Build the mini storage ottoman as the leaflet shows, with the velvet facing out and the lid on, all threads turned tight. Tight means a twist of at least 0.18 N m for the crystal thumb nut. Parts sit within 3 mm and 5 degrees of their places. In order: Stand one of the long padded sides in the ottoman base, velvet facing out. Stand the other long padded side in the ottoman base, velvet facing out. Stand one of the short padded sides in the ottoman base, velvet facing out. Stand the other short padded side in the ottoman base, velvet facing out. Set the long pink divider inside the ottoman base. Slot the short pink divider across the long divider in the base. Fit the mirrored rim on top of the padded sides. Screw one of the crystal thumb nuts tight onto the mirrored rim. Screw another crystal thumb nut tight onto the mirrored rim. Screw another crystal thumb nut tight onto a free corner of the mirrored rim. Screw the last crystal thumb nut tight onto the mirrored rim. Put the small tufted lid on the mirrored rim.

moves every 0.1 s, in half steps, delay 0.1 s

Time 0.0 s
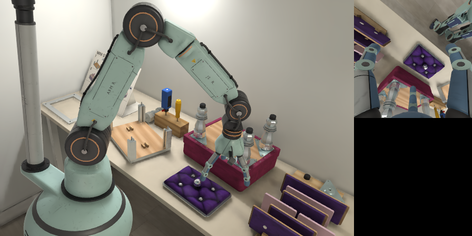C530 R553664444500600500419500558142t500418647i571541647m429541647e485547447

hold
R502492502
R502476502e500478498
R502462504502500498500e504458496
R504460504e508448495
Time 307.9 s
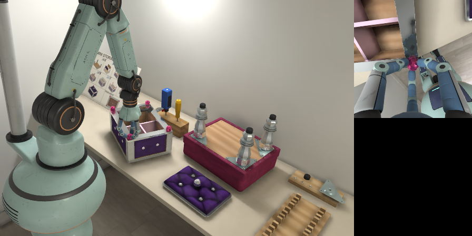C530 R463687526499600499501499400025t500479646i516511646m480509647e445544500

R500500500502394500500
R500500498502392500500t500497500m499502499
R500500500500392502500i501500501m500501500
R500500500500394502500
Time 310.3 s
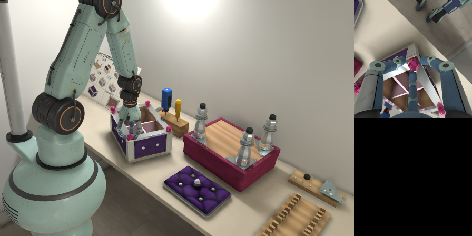C530 R463687526499600499414500551035t500474646i522513647m478513647e445544500

R498500500500504500500t500505500i495497500m505498500
R498500500500506500500t500510500
R498500500500506500500t500507500i495497500m505497500
R500500500500506500500t500504500i495497500m505497500
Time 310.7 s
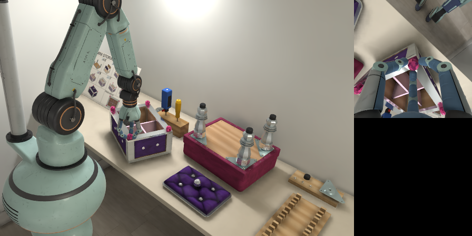C530 R463687526499600499416500554024t500481647i518510647m482511647e445544500

R500500500500508500500t500499500i495498500m505497500
R500500500500514500500t500505498i493496497m506496497
R500500498500542500500t500511495i487493492m512492492
R500500498498576500500t500515493i482491489m517489489
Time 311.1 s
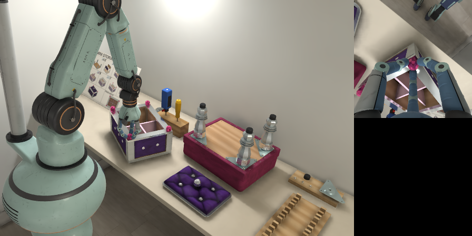C530 R463687526499600499426500568020t500483646i516508647m483510647e445544500

R500500500498592500500
R500500500500594498500t500511495i485493492m515490491
R500500500500594498500t500512494i483492490m517489490
R500498500498594500500m516489490
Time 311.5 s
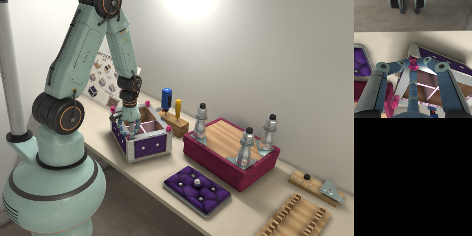C530 R463688526499600499488501599019t500484646i516508646m484510646e445544500

R502500500498592500500
R502500500500594498500
R502498500500594498500
R502500500500594498500
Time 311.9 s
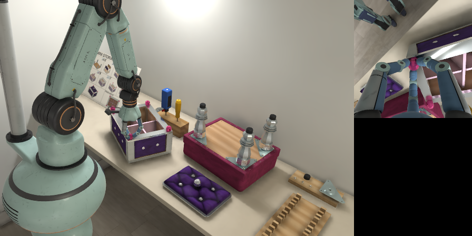C530 R463687526499600499555502583019t500484646i517508646m485509646e445544500

R502500500500594498500
R502500500500592500500i481494490m514491492
R502500500500592500500
R502500500498588498500
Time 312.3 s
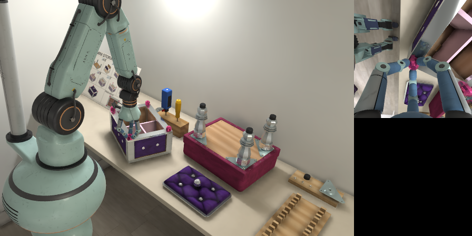C530 R463687526499600499596502527018t500483646i517507646m485508645e445544500

R502500500498568498500
R502500498500544500500
R502500498502532500500
R502500498500528498500
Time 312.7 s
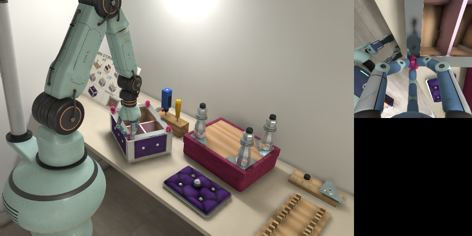C530 R463687526499600499599501488018t500483646i517507646m485508645e445544500

R502500498500528498500
R502500498500530500500t500513494i481494490m513493493
R502500498500530500500
R502502498500530500500
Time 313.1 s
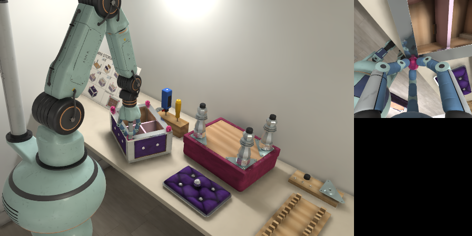C530 R463687526499600499594501465018t500483646i516507646m485507645e445544500

R502502498500528500500
R502500498500528500500
R502500498500528500500
R502502498498530500500
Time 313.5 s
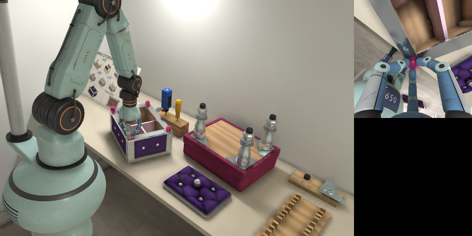C530 R463687526499600499584501446018t500483646i516507646m485507645e445544500

R502502498498530498500t500511495i484496493m511496495
R502502498500528498500t500509496i488498495m508498497
R502502498500528500500
R502502496500528500500
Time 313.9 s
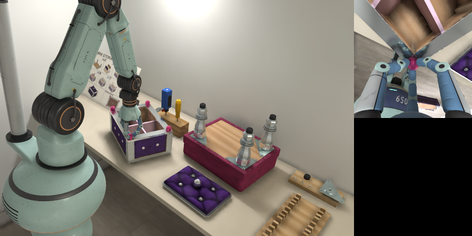C530 R463687526499600499570500428019t500483646i516508646m484508645e445544500

R502502496500530500500
R500502498500530500500
R500502498498528500500
R502502496498528500500
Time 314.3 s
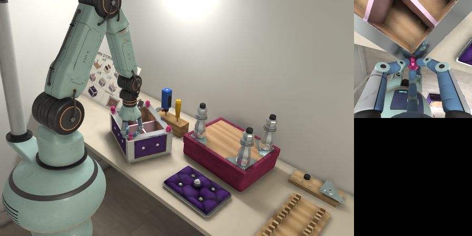C530 R463687526499600499551500414019t500483646i516508646m484508645e445544500

R502502496500528500500
R500502496500530498500
R500502496500530498500
R500502498500528500500
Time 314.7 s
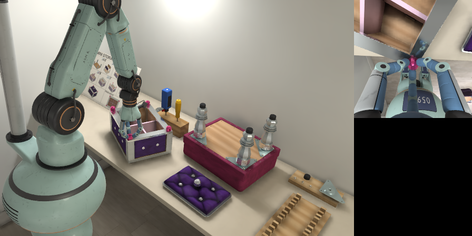C530 R463687526499600499531499405019t500483646i516508646m484508645e445544500

R500502496498528500500
R500502496498530500500
R500502496500530500500
R500502496500528500500
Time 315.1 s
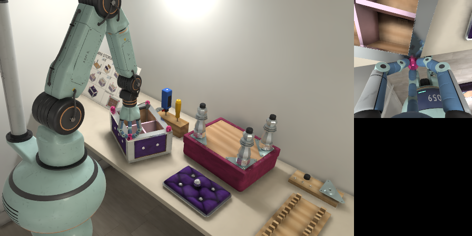C530 R463687526499600499509499400019t500483646i515508646m484508645e445544500

R500502496500528500500i489496495m509498497
R500502496498526500500t500506497i493498497m505500499
R500502496498518500500
R500502498500506500500
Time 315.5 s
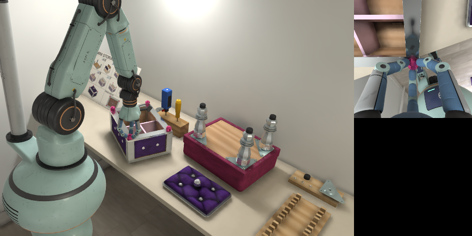C530 R463687526499600499490499401019t500483646i515508646m484508646e445544500

hold
R500502496
R500500500500500500500t500505498
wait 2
Ri494498498
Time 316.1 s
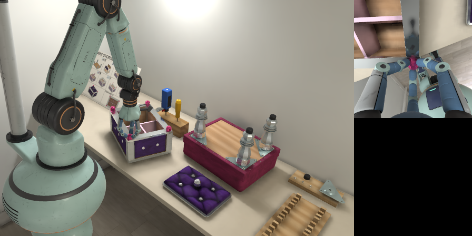C530 R463687527499600499489499401019t500484645i515509646m484509646e445544500

R500500500
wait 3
Rt500503499
R500502498500496500500t500502499i497499499m503499499
R500504496500494500500t500499500i501500500m499500500
R500504496500492500500t500498500i502501500m498501500
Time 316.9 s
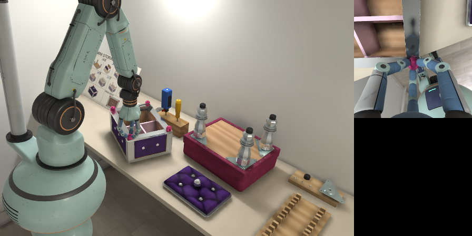C530 R463687526499600499492499400020t500483646i516509646m483509646e445544500

R500504496500486500500t500496500i504503500m497503500
R500502498500452500500t500493500i506504500m495505500
R498502500500416502500t500492500m495504500
R498502500500400502500t500494501m497502500
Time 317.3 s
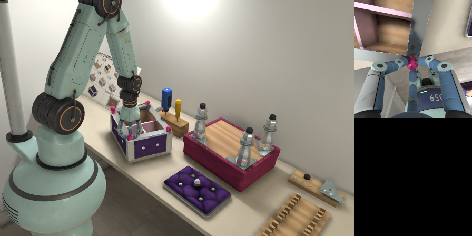C530 R463688526499600499527499404033t500476646i521512646m478513646e445544500

R500500500500396500500t500498501i502501501
R502500500502398500500
R500500500502398502500
R500502500500398502500
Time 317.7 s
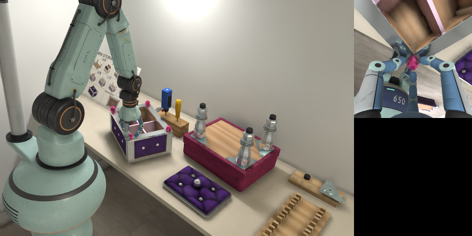C530 R463688526499600499587500452036t500474647i523513647m477513647e445544500

R500500500500398502500
R500500500500398502500
R500500500502396500500
R500502500502398502500
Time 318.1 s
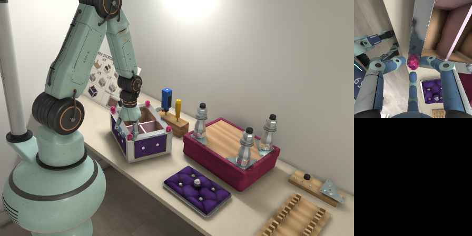C530 R463688526499600499596501528036t500474647i523513647m477513647e445544500

R500502500500398502500
R500500500500398500500
R500500500502398500500
R500500500502396502500
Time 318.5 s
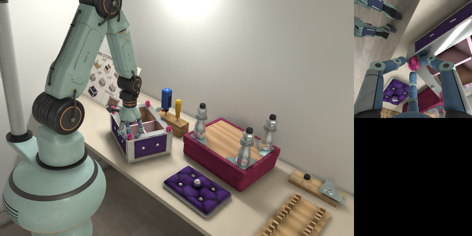C530 R463688526499600499548501588036t500474647i523513647m477513647e445544500

R500502500500398502500
R500502500500398502500
R500500500500398502500
R500500500502398500500
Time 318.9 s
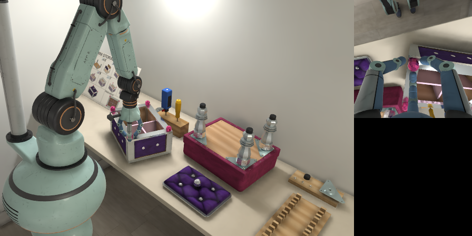C530 R463688526499600498473501596036t500474647i523513647m477513647e445544500

R500500500502396500500
R500500500500396500500
R500500502500396502500
R500500500500398502500
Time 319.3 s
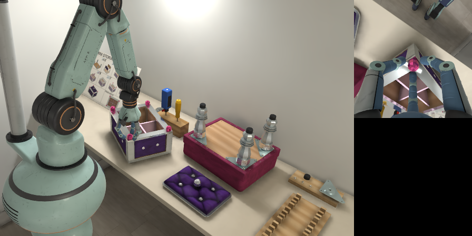C530 R463688526499600499413500548036t500474647i523513647m477513647e445544501

R500502500502396500500
R500502500502396500500
R500500500500396502500
R500500500500396502500
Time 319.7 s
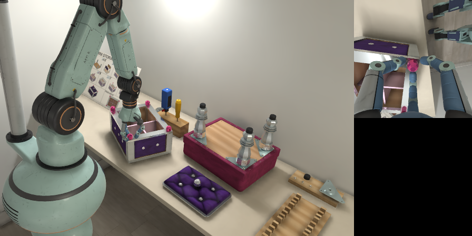C530 R463688526499600499404499471036t500474647i523513647m477513647e446544501

R500500500502406500500
R500500500502442500500
R500500500500480500500
hold
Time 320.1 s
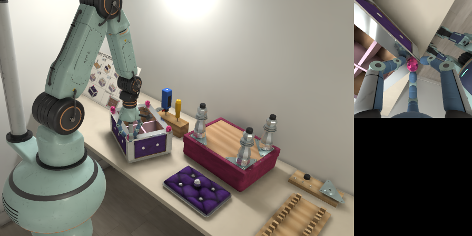C530 R463688526499600499427499432036t500474647i523513647m477513647e445544501

hold
R500500500500504500500t500506500i494497500m505497500
R500500500500506500500t500502499i498499499m502499499
R500500500500506500500t500506498i492495497m508496497
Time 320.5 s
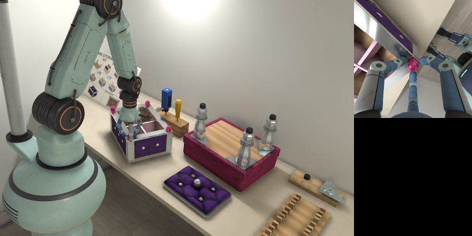C530 R463688526499600499425499434030t500477647i520511647m480512646e445544501

R500500502500508500500t500505500i495497500m504498500
R500500500500508500500t500503501i497498501m502499501
R500500500500512500500t500503501i502502501m497502501
R500500500500546500500t500503498i495497497m504497498
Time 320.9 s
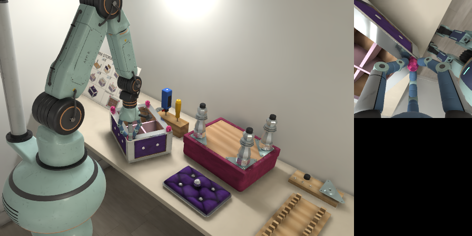C530 R463688526499600499421499439024t500481647i517510647m482511646e445544501

R498502500500580500500t500507496i489494494m510494495
R498500500498596500500i490494495
R500500500498598498500t500508496i489495495
R500500500498598498500t500509496i488495494m510493495
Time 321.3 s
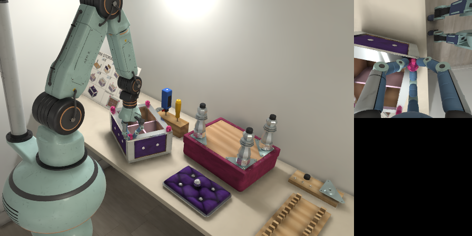C530 R463689526499600499400499502020t500482645i516508645m484510645e446545501

R500498500500600500500t500510495i486494493m511491493
R500500502500600500500t500511495i484493492m513490493
R500500502498598498500
R500498502498600498500
